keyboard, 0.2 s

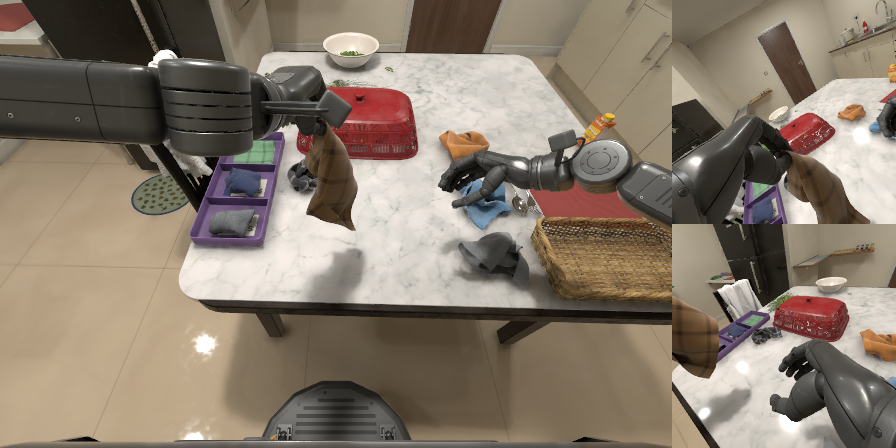R 230 433 400, -69 71 -17, -24 0 97, 36, tips 15 22 124, 21 72 125, 4 72 125, -13 73 122, -28 75 109. L -24 274 387, 25 90 35, -19 40 -90, 0, tips 16 -46 121, 22 -58 125, 4 -53 124, -12 -51 121, -28 -53 109. Base. Head 0 52. Camera 642, 0 80 60, 100 0 0

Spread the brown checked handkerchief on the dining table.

-
